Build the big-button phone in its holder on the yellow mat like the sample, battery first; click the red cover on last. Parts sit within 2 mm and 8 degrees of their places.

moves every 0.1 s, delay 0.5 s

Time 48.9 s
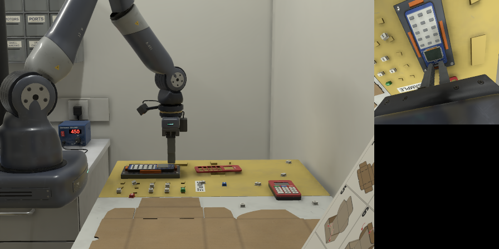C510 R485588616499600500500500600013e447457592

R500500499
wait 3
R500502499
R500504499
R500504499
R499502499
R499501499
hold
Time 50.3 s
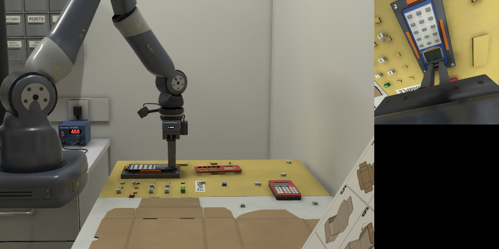C510 R486590616499600500501500600013e448458593

hold
hold
R499498500
R499497500500500500489
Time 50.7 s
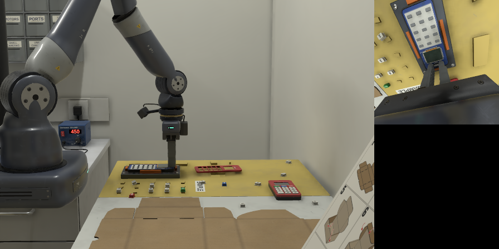C510 R486590616499600499501501600018e449458593

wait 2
R499500499
R499502499
R499504499
R500505499
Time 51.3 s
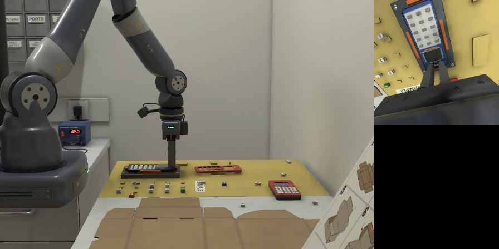C510 R486589616499600499500501600009e448458593

R500508499
R500509499
R500510499
hold
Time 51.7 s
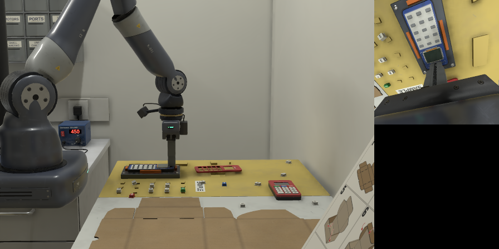C510 R485590616499600499500501600004e448458593

R500506499
R499503499
R499500499
R499498499500500500522
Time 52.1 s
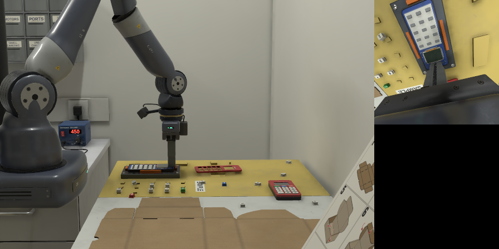C510 R485590616499600500500500600004e449458594

R500495499
R500494499
hold
R499498499
hold
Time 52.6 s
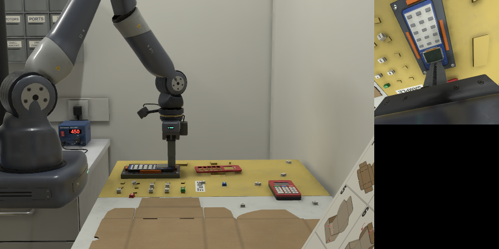C510 R485590616499600499501501600004e448458593

hold
hold
hold
R502495487500499500503
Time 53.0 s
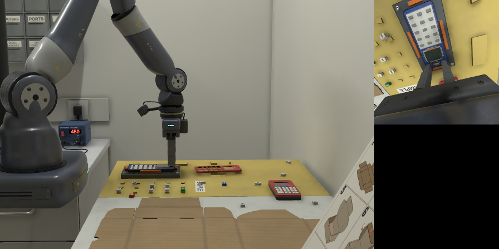C510 R485588616499600499501501600026e448457593

R505491473
R508492457501499499500
R510496446
R510499441500498500500
R510500442499498500500
R510504446499498499500
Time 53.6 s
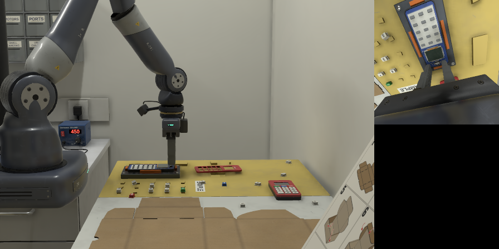C510 R486587614499600499500501600029e447457591

R509508453
R506512468
R503513484499499500500
R501509494
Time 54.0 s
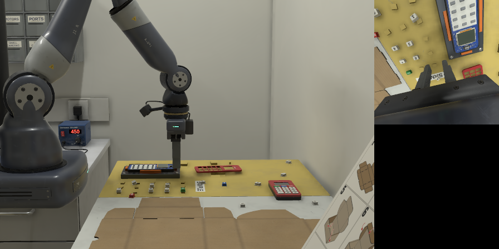C510 R490585593499600501498499600029e448454580

hold
hold
hold
hold
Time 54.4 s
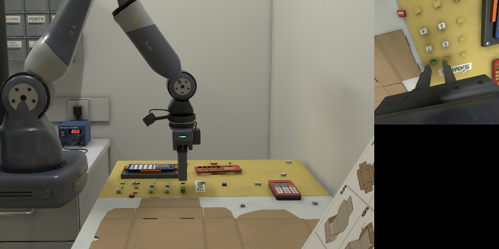C510 R494588574500600501497499600029e452455570

R499505500500500499492
R498510500
R498509499
R499505499500500500489
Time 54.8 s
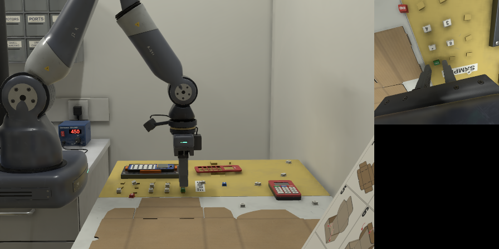C510 R494591573500600500496500600029e454457569

hold
R499501500
hold
R499501500501500500496
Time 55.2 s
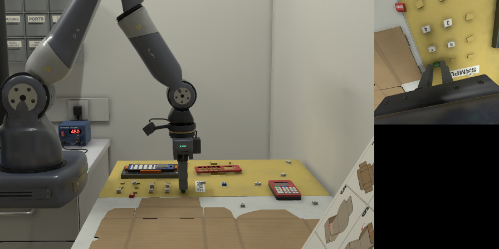C510 R494594573500600500496500600021e456458570

hold
hold
R498488503
R495476510
R487475526500501501500
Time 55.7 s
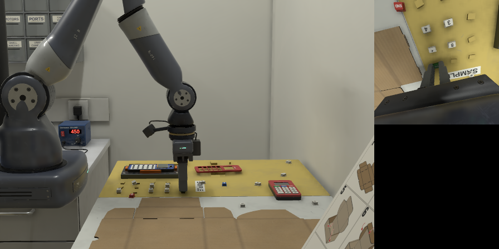C510 R494594573500600500496500600013e457459570

R480481542
R477489551500501501500
R476496552500502501500
R476500552
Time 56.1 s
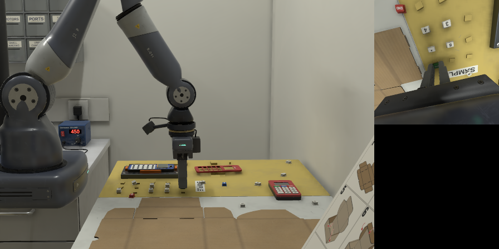C510 R493591574500600501496500600013e455458570

R476500552
R478501549501501501500
R481502543501502501500
R486505532
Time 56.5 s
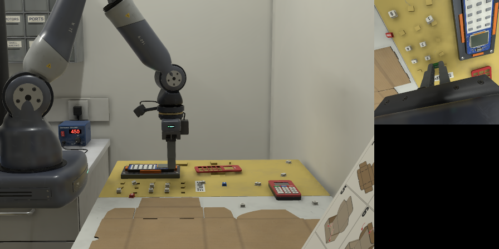C510 R485584592499600499497501600013e445452577

R490507519
R496508509
R499507502
R500506499
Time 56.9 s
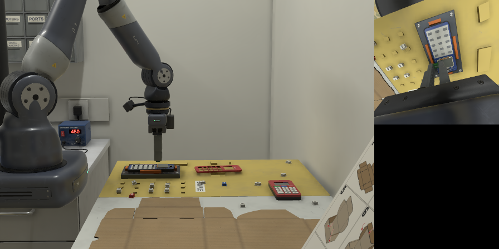C510 R475584613499600499499501600013e440452589

R500505499
R500503499
hold
hold
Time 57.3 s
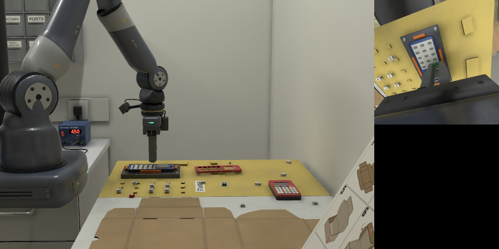C510 R472588621498600499500501600013e440454595

R500499499
R500498499
R500499499
R499501499
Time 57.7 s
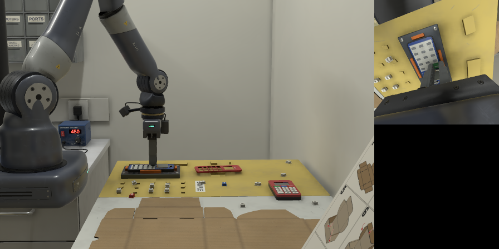C510 R472589621498600499500501600013e442456596

R499502499
hold
R500500499500500501500
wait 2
R500500499500500499510
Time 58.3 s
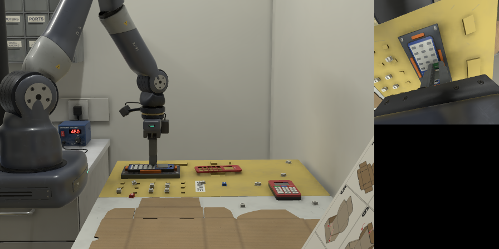C510 R472589621498600499500501600013e442456596

R500500499500500499504
hold
hold
R499499499
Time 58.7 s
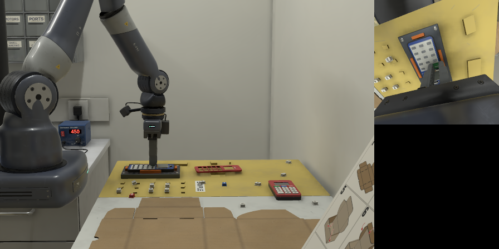C510 R472590621497600499500501600013e442456596

R499495499
R499492497500500500511
R495490488500499500500
R489490475500497500500
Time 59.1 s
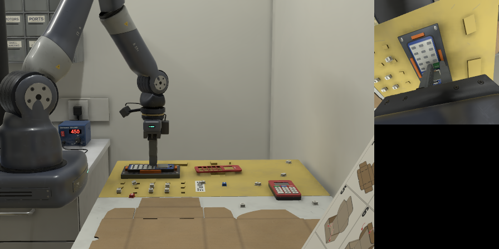C510 R472590621498600499500501600017e442456596

R483493460500494499500
R479498451501492499500
R479503451501491499500
R482507456500491499500
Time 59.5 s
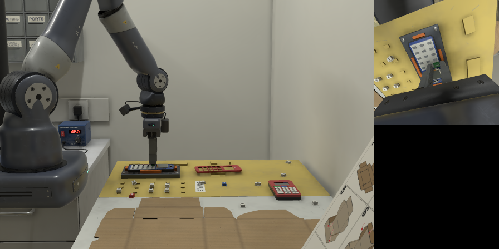C510 R472588620498600499500501600023e441455595

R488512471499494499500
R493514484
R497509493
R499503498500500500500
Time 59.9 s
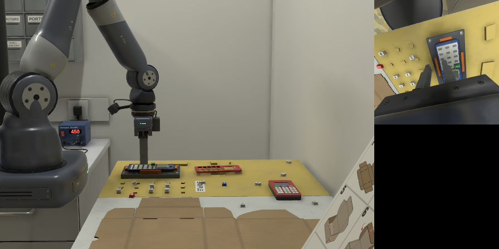C510 R465585605499600500492500600028e436450586

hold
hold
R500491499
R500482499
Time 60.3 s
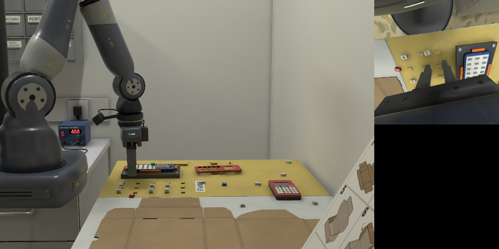C510 R460590592500600500483500599028e438450582

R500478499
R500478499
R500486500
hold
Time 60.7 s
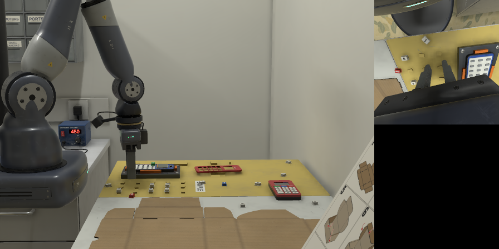C510 R459591591500600500483500599028e439450582

hold
R500500499
B499499500
B492496500
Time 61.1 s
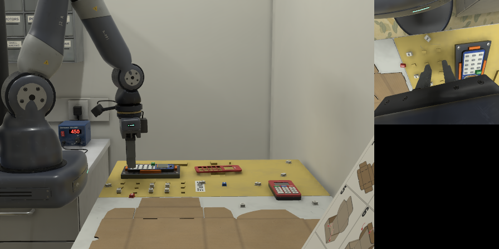C510 R460582591500600500483500599028e429446577

B481491501
B474487501
B478489501
B490495501
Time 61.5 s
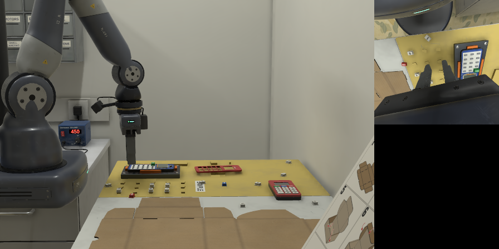C510 R460581591500600500483500599028e427445577

hold
hold
hold
hold
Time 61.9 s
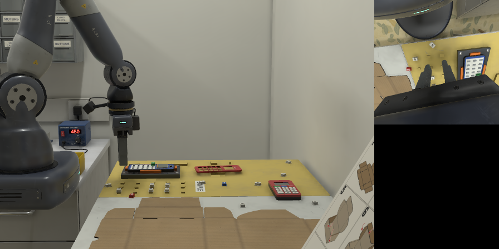C510 R453581588500600500483500599028e420445573

R498500499500502500500
R491500500500511500500
R484500502500522500500
R486505502501534500500
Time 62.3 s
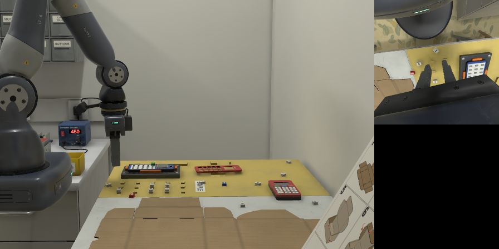C510 R450581587500600500483500598028e418445572

R491511500501543500500
R496513499501546501500
R498514500500546501500
R499516500500537500500
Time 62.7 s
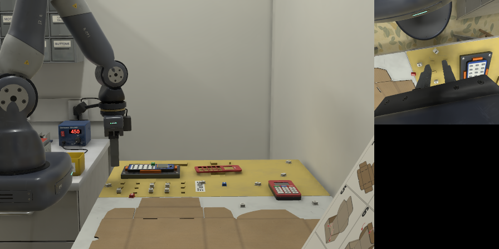C510 R449581587500600500489500599028e417445572

R499516500500523500500
R499510499500512500500
hold
R499500499
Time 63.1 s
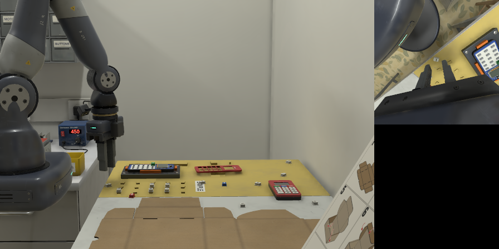C510 R444585588500600500546500589028e420446575

hold
R500501499501500500493
R500506499
R500511499
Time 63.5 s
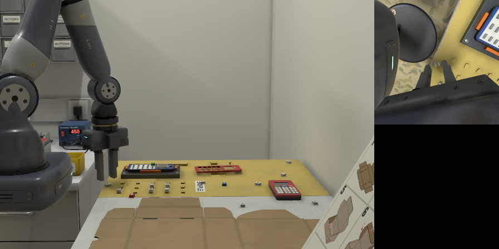C510 R444591588500600499577501564028e428449579

R500510500
R500506500500500500489
R500503499
hold
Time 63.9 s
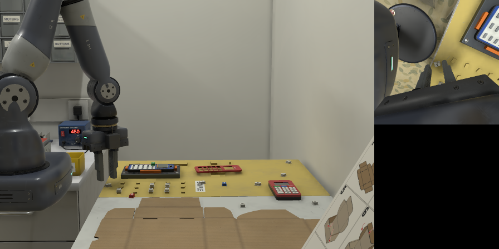C510 R444591588500600500577500564028e428450579

hold
R502488502500498500496
R506476507500494500500
R515474521500482500500
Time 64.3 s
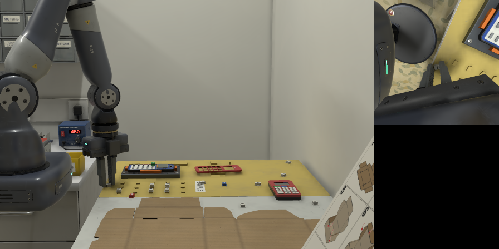C510 R444595588500600500577500563014e433452581

R525479535500471500500
R531488544500465500500
R532496545500464500500
R531500543500465500500
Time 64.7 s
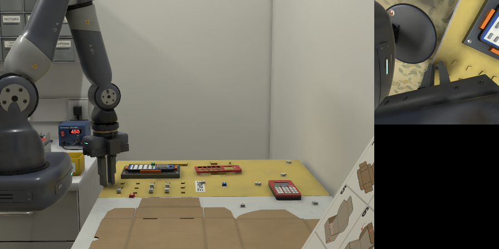C510 R445593588500600500577500564013e431451580

R527501538501468500500
R520502528501478500500
R513504518501489500500
R506504509
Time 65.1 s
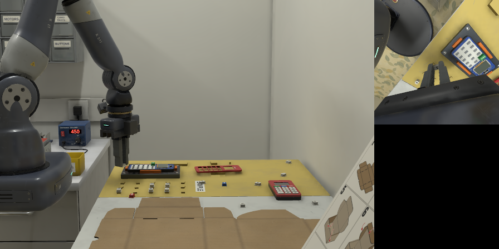C510 R454585602500600500547500588013e425449582

R502503502500499500500
hold
hold
hold
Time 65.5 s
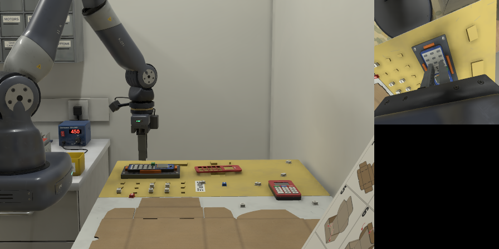C510 R466585618499600500503500600013e431454590

R499502499
R499505499
R499505499
R500504499
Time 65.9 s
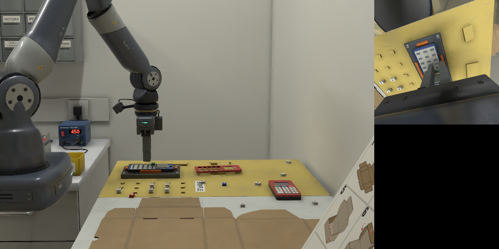C510 R468587621499600500500500600013e433456592

R500503499
R500503499
hold
hold
R499500499500499500510
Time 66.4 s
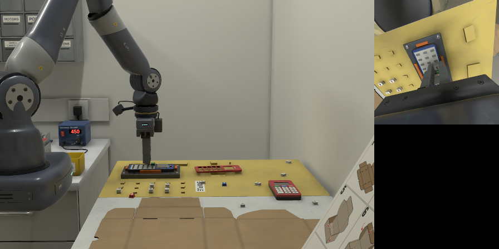C510 R468589621499600500500500600013e434457593

R499500499500499500504
hold
hold
R500498499
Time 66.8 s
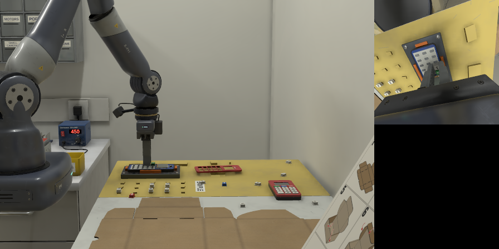C510 R468590621499600500500500600013e435458594

R500495499
R500492497501500500511
R501490486
R502490470
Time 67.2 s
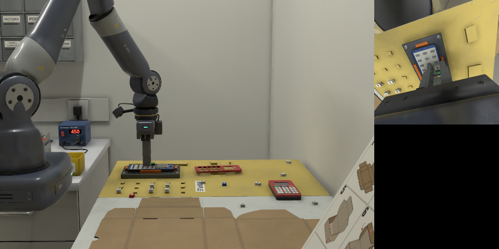C510 R468590621499600500499500600017e435458594

R504493454500500499500
R505497442499499499500
R506499437499498499500
R506500437
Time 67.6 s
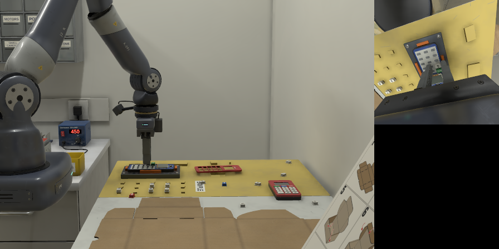C510 R468588620499600501499499600027e434457592

R505503441499499500500
R504506449499498500500
R503510465
R502512480
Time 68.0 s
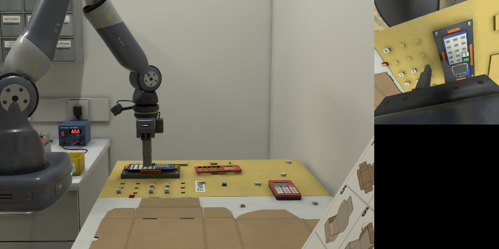C510 R470585599500600501498499600028e433453582

R501509491
hold
hold
hold
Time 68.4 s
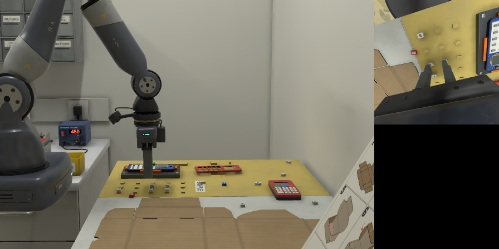C510 R472587576500600501496499600028e435451569

hold
hold
R500500500
hold
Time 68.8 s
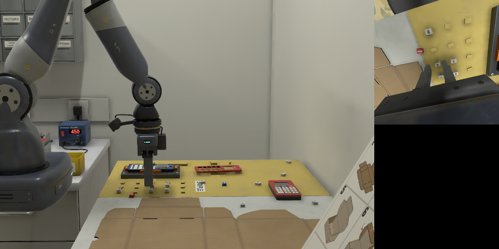C510 R472590572500600500495500600028e439453567

hold
R500504500500500500493
R501508501
R501509501
R501506500
R500504500
R499503500500500500489
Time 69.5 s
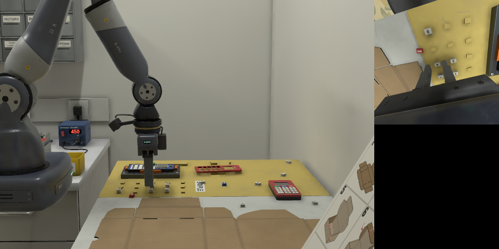C510 R472590573500600500495500600028e439453567

R499502499
R499501499
hold
R500502499500500500496
